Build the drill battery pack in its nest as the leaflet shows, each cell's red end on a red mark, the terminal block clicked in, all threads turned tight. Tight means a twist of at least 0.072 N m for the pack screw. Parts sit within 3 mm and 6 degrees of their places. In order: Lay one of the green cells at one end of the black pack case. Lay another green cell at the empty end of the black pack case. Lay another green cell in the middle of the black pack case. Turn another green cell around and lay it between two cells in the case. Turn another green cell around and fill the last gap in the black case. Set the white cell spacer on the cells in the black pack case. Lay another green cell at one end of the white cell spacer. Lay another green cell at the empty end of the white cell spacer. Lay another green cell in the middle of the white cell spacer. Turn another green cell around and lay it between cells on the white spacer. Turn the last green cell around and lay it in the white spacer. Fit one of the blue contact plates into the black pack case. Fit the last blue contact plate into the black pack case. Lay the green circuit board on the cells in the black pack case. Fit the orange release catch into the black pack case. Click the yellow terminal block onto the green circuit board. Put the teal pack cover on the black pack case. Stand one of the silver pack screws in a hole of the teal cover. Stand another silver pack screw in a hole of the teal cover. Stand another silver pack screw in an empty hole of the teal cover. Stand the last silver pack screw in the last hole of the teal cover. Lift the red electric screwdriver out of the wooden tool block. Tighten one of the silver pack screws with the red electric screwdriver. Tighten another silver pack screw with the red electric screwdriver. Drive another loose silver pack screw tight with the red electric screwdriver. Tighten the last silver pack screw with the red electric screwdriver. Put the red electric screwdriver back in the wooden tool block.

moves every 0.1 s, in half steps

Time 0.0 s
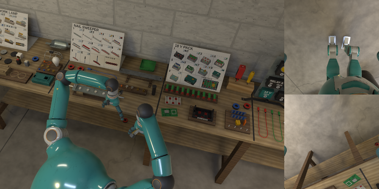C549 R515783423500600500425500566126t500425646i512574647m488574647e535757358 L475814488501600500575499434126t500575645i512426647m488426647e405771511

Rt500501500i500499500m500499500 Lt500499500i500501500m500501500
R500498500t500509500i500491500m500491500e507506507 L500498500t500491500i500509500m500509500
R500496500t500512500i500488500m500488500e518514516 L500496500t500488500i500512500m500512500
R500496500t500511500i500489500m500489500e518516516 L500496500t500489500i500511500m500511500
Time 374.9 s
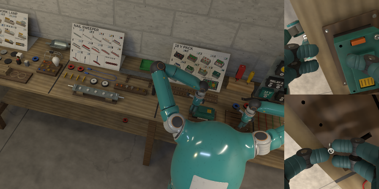C549 R686856498500600501575500567002t500489629i512509631m488507630e750784460 L607842518501600501556499583033t500526629i512476631m488476631e537759525

R408474529500528500500
R388476536500536500500e429500622
R380478536500538500500e413494621
R381478535500538500500e404494607
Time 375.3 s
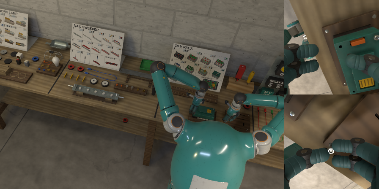C549 R665851505501600500587499549002t500489629i512509631m488507630e736784484 L607842518501600501556499583033t500526629i512476631m488476631e537759525

R388480533500536500500e403494590
R405484529501532501500e415490566
R430488520501524501500e438494544
R458492513501514501500e463498523
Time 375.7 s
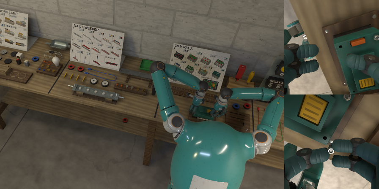C549 R643848511501600501597499526002t500489629i512509631m488507630e717782499 L607842518501600501556499583033t500526629i512476631m488476631e537759525

R482496505
R496498502
R500502500499500501500
hold
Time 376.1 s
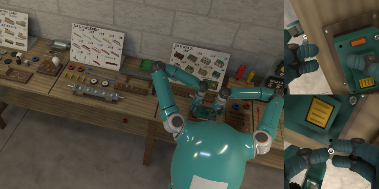C549 R642847512500600501597499525002t500489629i512509631m488507630e715783500 L607842518501600501556499583033t500526629i512476631m488476631e537759525

hold
R501506501
R501510501
R500508500
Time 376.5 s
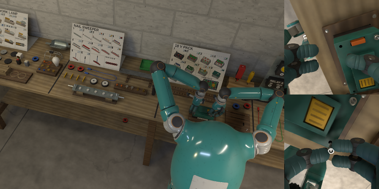C549 R642848512500600501597500525002t500489629i512509631m488507630e715783500 L607842518501600501556499583033t500526629i512476631m488476631e537759525

R499504499
hold
R500502500
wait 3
R500500503
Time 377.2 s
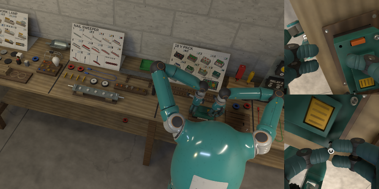C549 R642849512500600501597500525002t500489629i512509631m488507630e715784501 L607842518501600501556499583033t500526629i512476631m488476631e537759525

R501502501
R501506499
R500506497
R500506497
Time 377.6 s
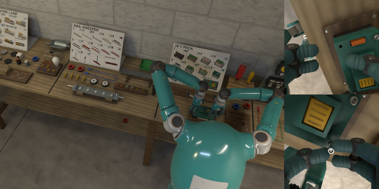C549 R642850512500600501597500525002t500489629i512509631m488507630e715784501 L607842518501600501556499583033t500526629i512476631m488476631e537759525

R500506497
R500506500
hold
hold
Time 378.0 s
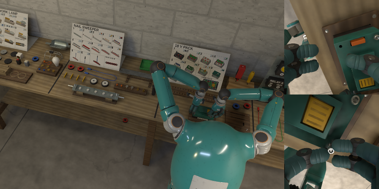C549 R642851512500600501597500525002t500489629i512509631m488507630e715785501 L607842518501600501556499583033t500526629i512476631m488476631e537759525

hold
R500502500
R500504500
R500504500
R500504500
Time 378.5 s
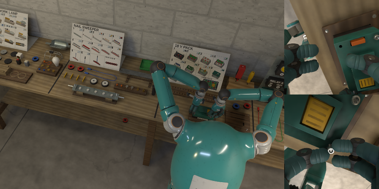C549 R642852512500600501597500525002t500489629i512509631m488507630e715785501 L607842518501600501556499583033t500526629i512476631m488476631e537759525

hold
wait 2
R500502500
R500504500
hold
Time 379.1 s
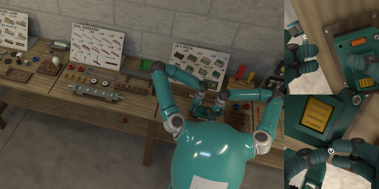C549 R642852512500600501597500525002t500489629i512509631m488507630e715786501 L607842518501600501556499583033t500526629i512476631m488476631e537759525

hold
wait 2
Rt500501500
Rt500501500i500499500
Rt500499500i500501500m500501500
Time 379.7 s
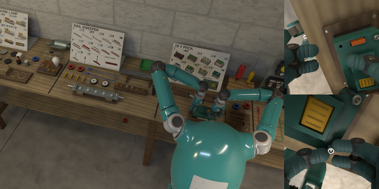C549 R642852512500600501597500525002t500489629i512509631m488507630e715786501 L607842518501600501556499583033t500526629i512476631m488476631e537759525

Rt500498500i500502500m500503500
Rt500496500i500504500m500504500
Rt500495500i500505500m500505500
Rt500497500m500505500
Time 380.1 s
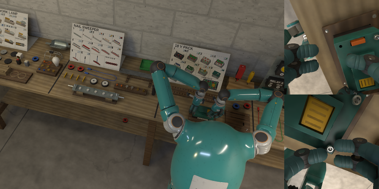C549 R642852512500600501597500525009t500485630i512512631m488511630e715786501 L607842518501600501556499583033t500526629i512476631m488476631e537759525

Rt500499500
hold
hold
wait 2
R503490500 L489496503
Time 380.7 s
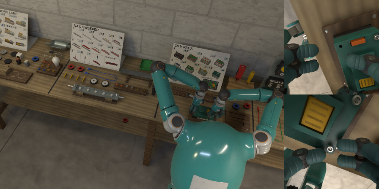C549 R642852512500600501597500525013t500484630i512514631m488514630e715786501 L607842518501600501556499583033t500526629i512476631m488476631e537759525

R511480497500498500500t500499500i500502499m500502500 L473492508
R531482490500494500500 L450482513
R557492482500488500500i500501500 L426476519
R585506475500482500500 L408468524
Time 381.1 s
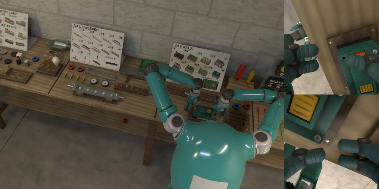C549 R649849510500600501596500529015t500483629i512516630m488516630e722784496 L597839521501600501556499583033t500526629i512476631m488476631e524759520

R604516470500476500500e589498421 L396466527
R612520467499474499500 L392464529
R615520467499476499500 L392464529
R616520465500476500500 L402466527501498501500
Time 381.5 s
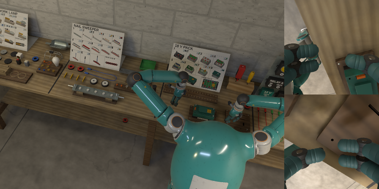C549 R669853504500600500590500544015t500483629i512516631m488516630e741784476 L577832526501600501556499583033t500526629i512476631m488476631e502765504

R616522465500474500500 L416472523
R605520469500476497500 L443480515500500503500
R591516475500480497500 L466488510
R564512483500486500500 L483496506
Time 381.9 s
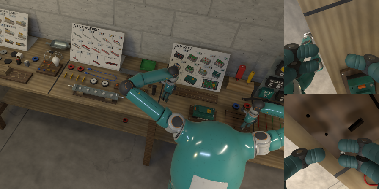C549 R693857496500600501581500559015t500483629i512516631m488516630e752783451 L561826530501600501556499583033t500526629i512476631m488476631e494768494

R539506490500492500500
R518504495499496499500
hold
R500500500
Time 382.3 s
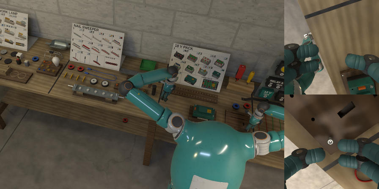C549 R701858494500600500577500564015t500483629i512516631m488516630e753782445 L559826530500600501555499583033t500526629i512476631m488476631e494769494

hold
R500502500
R499512499
R499524499
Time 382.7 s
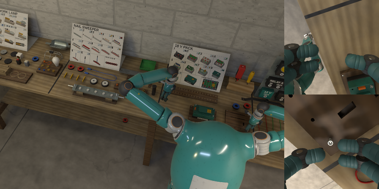C549 R700860494500600500577500564015t500483629i512516631m488516630e753782445 L559826530500600501555499583033t500526629i512476631m488476631e494769494

R499528499
R500526500e500506508
R500518500e500500506
R500508500
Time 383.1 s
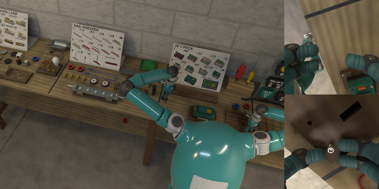C549 R701865494500600500577500563015t500483629i512516631m488516630e753784447 L559826530500600501555499583033t500526629i512476631m488476631e494769494

hold
hold
Rt500505500i500496500m500496500
Ri500495500m500495500
Rt500505500i500495500
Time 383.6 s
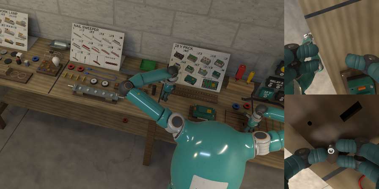C549 R700865494500600500577500563008t500487629i512512631m488513630e753784447 L559826530500600501555499583033t500526629i512476631m488476631e494769494

Rt500504500i500495500m500495500
Rt500503500i500495500m500495500
Rt500503500i500495500m500495500
Rt500498500i500500499m500495500
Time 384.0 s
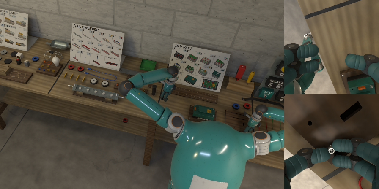C549 R700865494500600500577500563001t500490630i512509632m488507631e753784447 L559826530500600501555499583033t500526629i512476631m488476631e494769494

Rt500500499i500498499m500500499
Ri500498498
Rt500502499m500501500
Ri500498499
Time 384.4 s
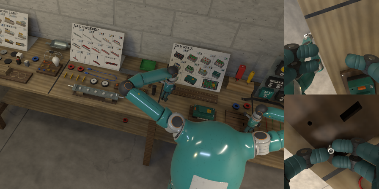C549 R700865494500600500577500563002t500489629i512509631m488507630e753784447 L559826530500600501555499583033t500526629i512476631m488476631e494769494

hold
hold
R500496500
R500490500
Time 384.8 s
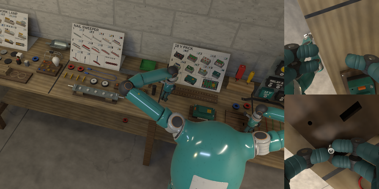C549 R700864494500600500577500563002t500489629i512509631m488507630e753784447 L559826530500600501555499583033t500526629i512476631m488476631e494769494

R500484500
R500478500
R500472500
R496470502500502500500
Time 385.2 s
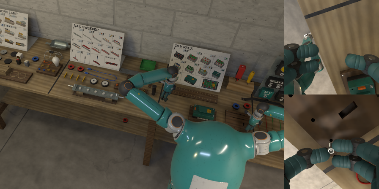C549 R700860494500600500577500563002t500489629i512509631m488507630e753782446 L559826530500600501555499583033t500526629i512476631m488476631e494769494

R479466505500510500500
R461464510500520500500
R433470520500532500500
R409480525500544500500e470508603
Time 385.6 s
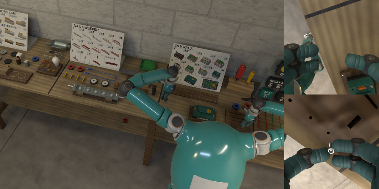C549 R689852497500600500588500548002t500489629i512509631m488507630e751782454 L559826530500600501555499583033t500526629i512476631m488476631e494769494

R391484530500554500500e450502625
R382484533499558501500
R381484535499560501500 L500500500
R380484533500562500500
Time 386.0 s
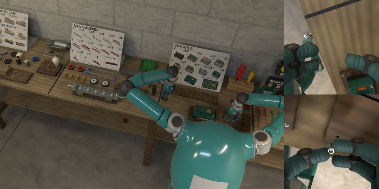C549 R664849505500600500600500507002t500489629i512509631m488507630e737782481 L559826530500600501555499583033t500526629i512476631m488476631e494768494

R380482533501560501500e398490599
R377482533501560501500e390486587
R378484532499562501500e387486573
R380486530499562501500e385486560
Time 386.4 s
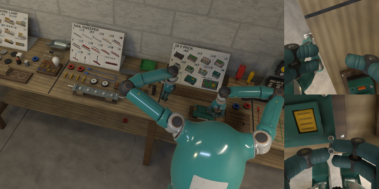C549 R638845512501600499593499462002t500489629i512509631m488507630e714780501 L559826530500600501555499583033t500526629i512476631m488476631e494768494

R380484533501560501500
R384486532501558501500
R402492527501548501500
R429506519500536500500
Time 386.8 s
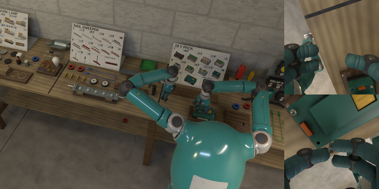C549 R614843518501600500571499430002t500489629i512509631m488507630e690778509 L559826530500600501555499583033t500526629i512476631m488476631e494769494

R457516512501522501500
R482522505501510501500
R496516502
hold
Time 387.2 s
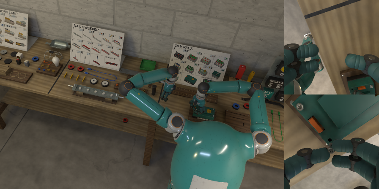C549 R610846520501600500566500425002t500489629i512509631m488507630e683779510 L559826530500600501555499583033t500526629i512476631m488476631e494769494

hold
R500500500
hold
R500506503
R500512503
R501510501
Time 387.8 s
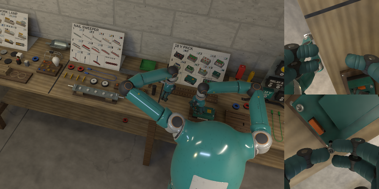C549 R611848520501600500566500425002t500489629i512509631m488507630e683780511 L559826530500600501555499583033t500526629i512476631m488476631e494769494

R500506500
hold
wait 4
R500502500
R499506499
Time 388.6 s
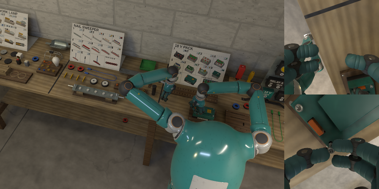C549 R610849520500600501566500425002t500489629i512509631m488507630e683781511 L559826530500600501555499583033t500526629i512476631m488476631e494769494

R499508499
R499506499
R499506499
hold
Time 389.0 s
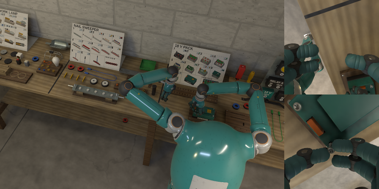C549 R610850520500600501566500425002t500489629i512509631m488507630e683782511 L559826530500600501555499583033t500526629i512476631m488476631e494769494

R500502500
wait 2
R500502500
R500504500
R500504500
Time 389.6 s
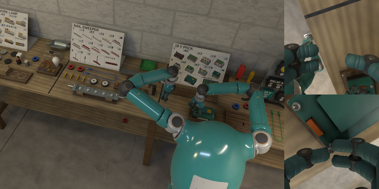C549 R610851520501600501566500425002t500489629i512509631m488507630e683782511 L559826530500600501555499583033t500526629i512476631m488476631e494769494

R500504500
hold
hold
hold
R500502500
